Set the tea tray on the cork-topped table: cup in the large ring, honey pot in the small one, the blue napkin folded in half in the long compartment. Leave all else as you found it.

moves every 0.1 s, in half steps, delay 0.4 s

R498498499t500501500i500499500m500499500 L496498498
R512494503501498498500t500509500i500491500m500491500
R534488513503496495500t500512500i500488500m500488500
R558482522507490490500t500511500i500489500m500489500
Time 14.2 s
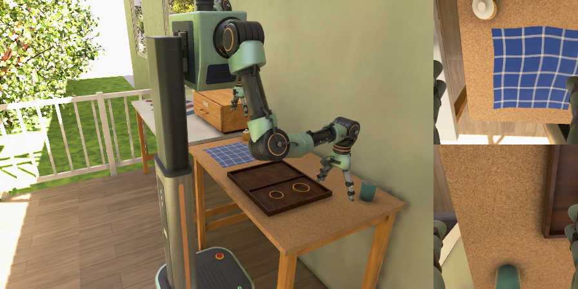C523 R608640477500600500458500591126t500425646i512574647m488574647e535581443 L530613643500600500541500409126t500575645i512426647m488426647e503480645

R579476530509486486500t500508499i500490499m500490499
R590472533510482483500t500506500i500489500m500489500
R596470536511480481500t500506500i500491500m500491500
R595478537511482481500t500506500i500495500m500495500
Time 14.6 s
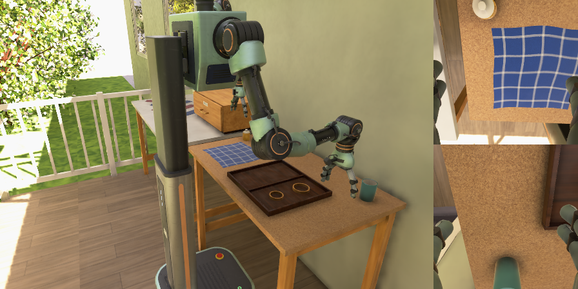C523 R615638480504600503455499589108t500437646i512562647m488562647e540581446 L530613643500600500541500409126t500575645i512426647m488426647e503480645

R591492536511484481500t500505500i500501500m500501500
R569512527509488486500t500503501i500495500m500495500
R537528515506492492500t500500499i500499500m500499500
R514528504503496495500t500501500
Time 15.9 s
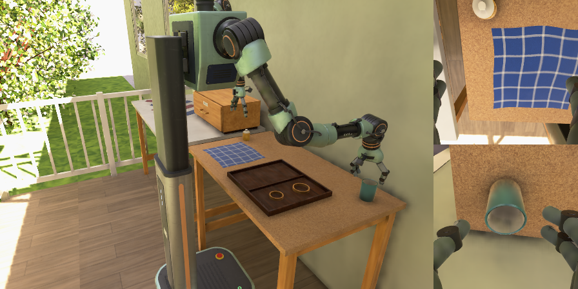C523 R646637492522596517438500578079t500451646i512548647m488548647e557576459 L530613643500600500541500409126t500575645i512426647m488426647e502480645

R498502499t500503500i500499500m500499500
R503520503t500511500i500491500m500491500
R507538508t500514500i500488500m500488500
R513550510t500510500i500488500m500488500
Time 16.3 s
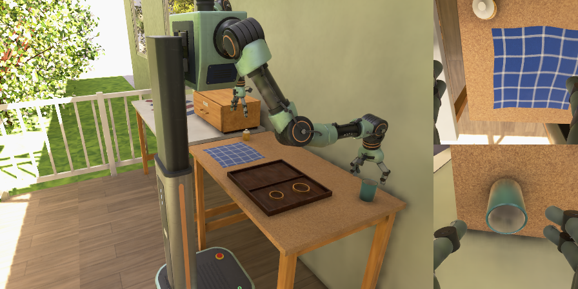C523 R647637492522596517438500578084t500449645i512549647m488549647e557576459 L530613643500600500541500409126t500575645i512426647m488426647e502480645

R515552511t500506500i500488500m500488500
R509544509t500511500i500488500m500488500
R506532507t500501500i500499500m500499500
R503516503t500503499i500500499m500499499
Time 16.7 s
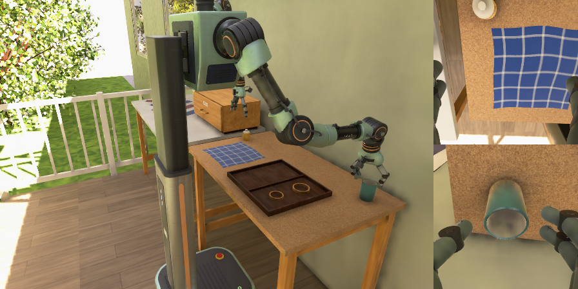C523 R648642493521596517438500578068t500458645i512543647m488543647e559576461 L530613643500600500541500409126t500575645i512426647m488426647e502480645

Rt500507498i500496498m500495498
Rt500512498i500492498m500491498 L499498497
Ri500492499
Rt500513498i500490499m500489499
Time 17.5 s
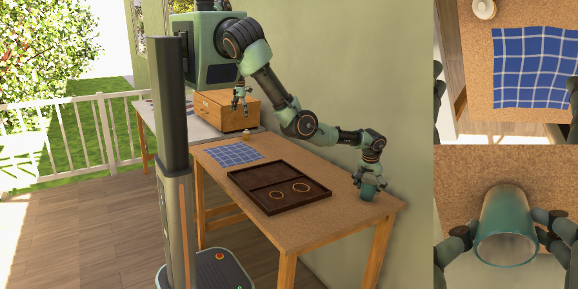C523 R651652496522596517438500578050t500466645i512533646m488533646e563573467 L530613643500600500541500409126t500575645i512426647m488426647e503480645

R472438507500498500500
R443438513500494500500
R416460519500488500500
R400484522500486500500
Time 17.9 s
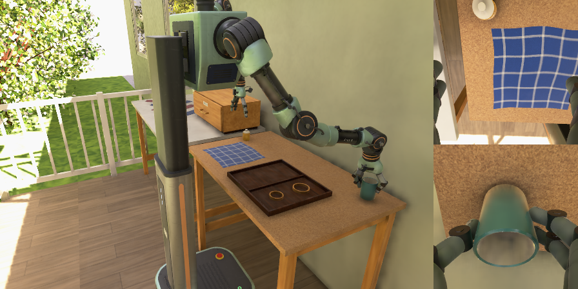C523 R651649495522596517438500578049t500466645i512532647m488533647e563574467 L530613643500600500541500409126t500575645i512426647m488426647e503480645

R392496525502484501500
R391498527502484501500
R391500527500484500500
R393500526500484500500
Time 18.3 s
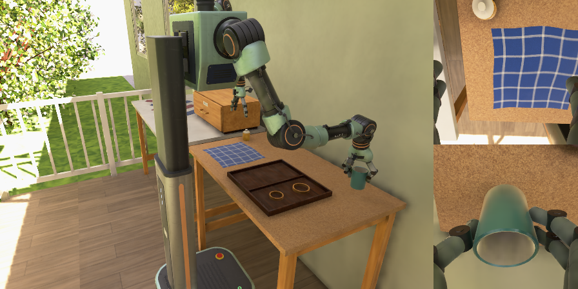C523 R634639499521596518432501573049t500466645i512532647m488533647e547581460 L530613643500600500541500409126t500575645i512426647m488426647e503480645

R391498527502484501500
R394498524502486501500
R402508521
R416520519499496502500
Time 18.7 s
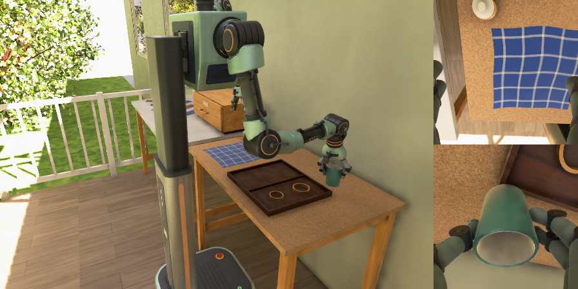C523 R613639505519596520425501566049t500466645i512532647m488533647e533586459 L530613643500600500541500409126t500575645i512426647m488426647e503480645

R450528512
R482530505
R496522498
hold
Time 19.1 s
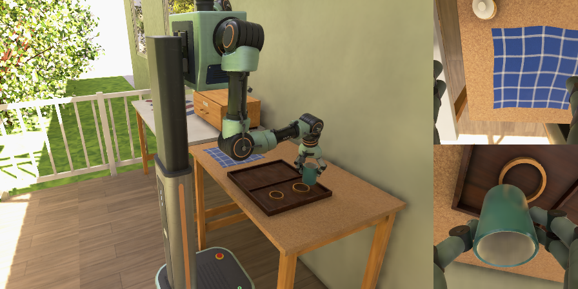C523 R591641510517596522420500560049t500466645i512532647m488533647e512587462 L530613643500600500541500409126t500575645i512426647m488426647e503480645

R499498497
hold
hold
hold
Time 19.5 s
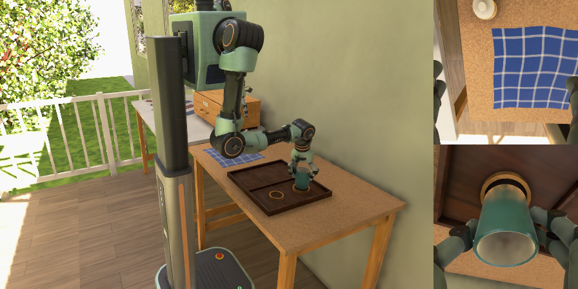C523 R587646511516596522419500559049t500466645i512532647m488533647e505587465 L530613643500600500541500409126t500575645i512426647m488426647e503480645

R498500499
R498504499
R498508499
R496510498
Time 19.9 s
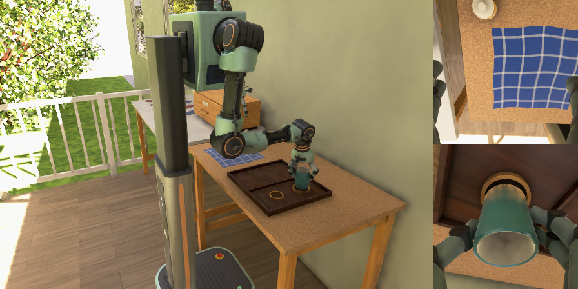C523 R587646511516596522419500559049t500466645i512532647m488533647e505587465 L530613643500600500541500409126t500575645i512426647m488426647e503480645

R496510498
R498508499
R501508498
R499510497
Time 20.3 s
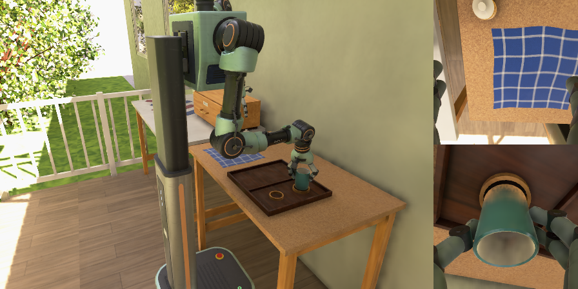C523 R587648511516596522420500559049t500466645i512532647m488533647e505587465 L530613643500600500541500409126t500575645i512426647m488426647e503480645

R499510497
R498506499
R499498497
hold
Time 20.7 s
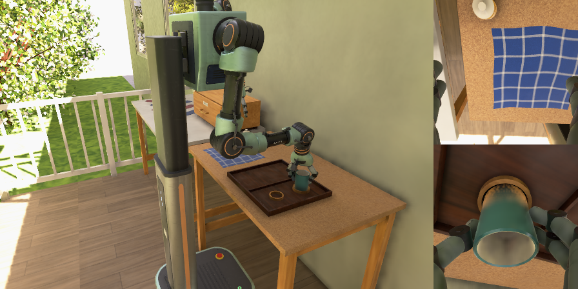C523 R587650512516596522420500559049t500466645i512532647m488533647e505587466 L530613643500600500541500409126t500575645i512426647m488426647e503480645

R499498497
hold
hold
hold
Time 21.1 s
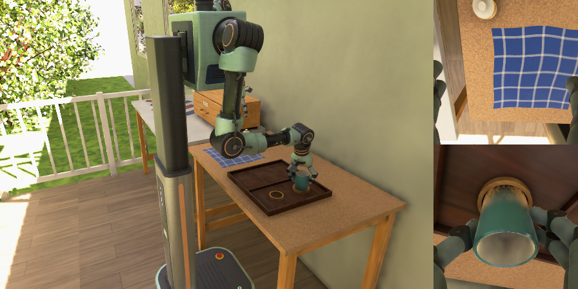C523 R587650512516596522419500559049t500466645i512532647m488533646e505587466 L530613643500600500541500409126t500575645i512426647m488426647e503480645

Rt500508499i500495499m500494499 Lt500492500i500508500m500508500
Rt500501500i500499500m500499500 Lt500488500i500512500m500512500
Rt500499500i500501500m500501500 Lt500489500i500511500m500511500
Rt500497500i500503500m500503500 Lt500491500i500511500m500511500
Rt500496500i500504500m500504500 Lt500493500i500511500m500511500
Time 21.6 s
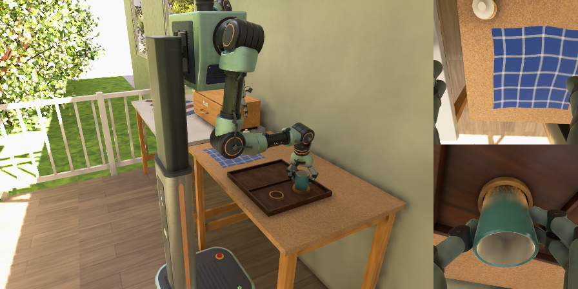C523 R587650511516596522420500559049t500466645i512532647m488533647e505587466 L530613643500600500541500409126t500575646i512426647m488426647e503480645

Rt500493500i500508500m500507500 Lt500494500i500511500m500511500
Rt500489500i500513500m500511500 Lt500494500i500511500m500511500
Lt500494500i500509500m500509500
Lt500493500i500504500m500504500
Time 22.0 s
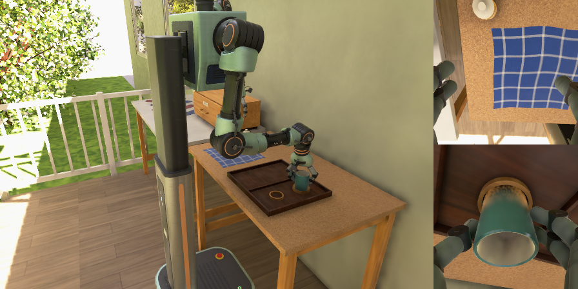C523 R587650512516596522420500559053t500464645i512533647m488534647e505587466 L530613643500600500541500409105t500562646i512440647m488440647e503480645

Rt500498500i500502500m500503500 Lt500492500i500503500m500503500
Lt500501500
Lt500494500i500509499m500509499
Lt500497500i500501500m500501500
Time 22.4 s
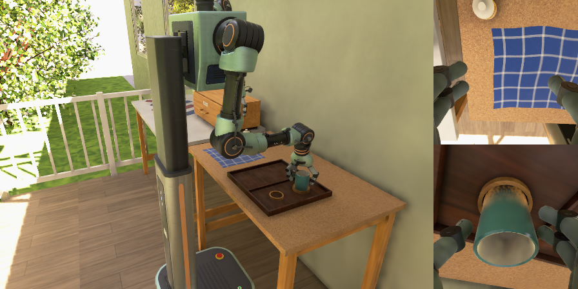C523 R587650511516596522420500559075t500453645i512546647m488545647e505587465 L530613643500600500541500409082t500553646i512454647m488454647e503480645

Lt500498499i500499500m500499500
Lt500498499
hold
R497490497
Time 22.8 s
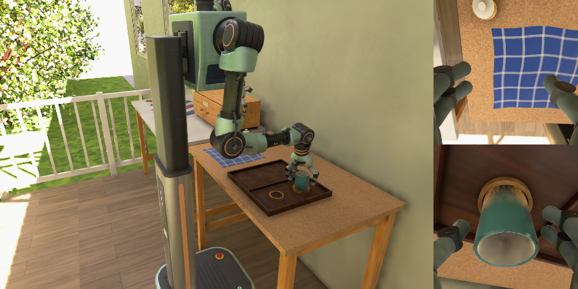C523 R587650511516596522420500559078t500452646i512547647m488547647e505587465 L530613643500600500541500409072t500548646i512459646m488459646e503480645

R495470496
R493444492
R491420487
R505416494
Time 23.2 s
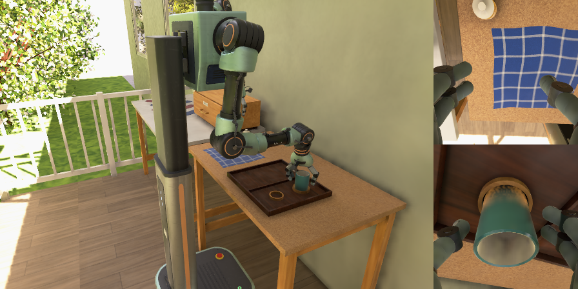C523 R587650511516596522420500559078t500452646i512547647m488547647e505587465 L530613643500600500541500409072t500546645i512456647m488456647e503480645

R534432513
R556458526
R554484525
R538496518
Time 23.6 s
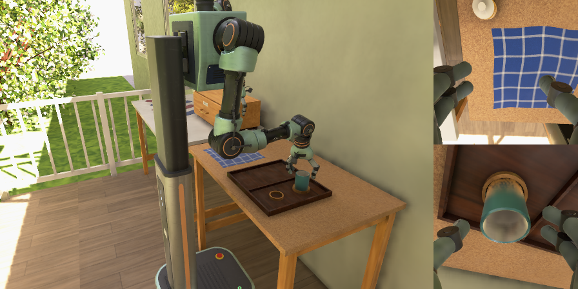C523 R586639510516596522420500559078t500452646i512547647m488547647e504586464 L530613643500600500541500409072t500545645i512456647m488456647e503480645

R516498508
hold
hold
hold
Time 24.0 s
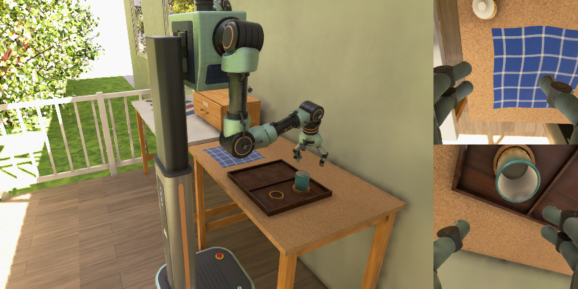C523 R596630515516596522419500559078t500452646i512547647m488547647e516588469 L530614643500600500541500409072t500545645i512456647m488456647e503480645

hold
hold
R500500500 L499498497
hold
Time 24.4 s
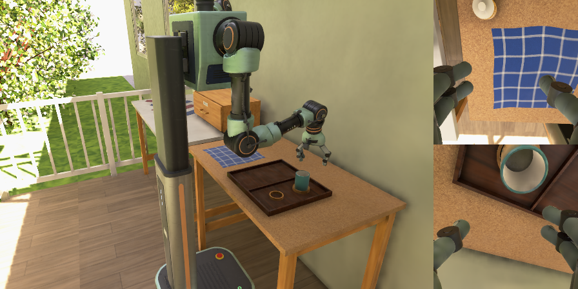C523 R597629515516596522419500559078t500452646i512547647m488547647e517588470 L530613643500600500541500409072t500545645i512456647m488456647e503480645

R499500497
L497496497
hold
hold
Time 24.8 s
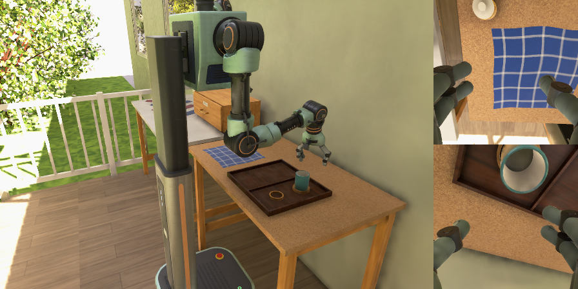C523 R598630516516596522419500559078t500452646i512547647m488547647e517588470 L530613643500600500541500409072t500545645i512456647m488456647e503480645

L498498499
L497496503
L494492508
L492488512503500499500
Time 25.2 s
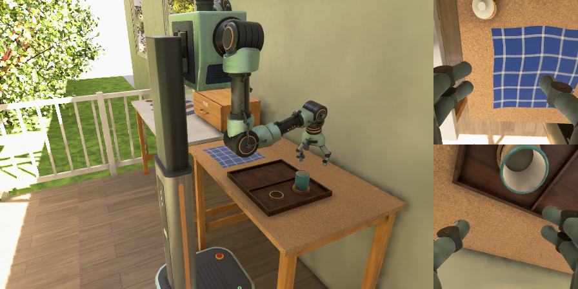C523 R598630515516596522419500559078t500452646i512547647m488547647e517588470 L530613642500600500541500409072t500545645i512456647m488456647e503480645

L490486517504500500500
L488484521
L487480527504498500500
L484478530506498501500
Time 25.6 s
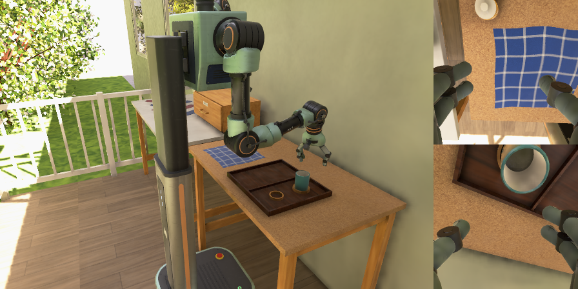C523 R598630515516596522419500559078t500452646i512547647m488547647e517588470 L530612644500600500541500409072t500545645i512456647m488456647e501480646

L481478531
L480478535504500500500
L478478534506498501500
L476478533506498501500
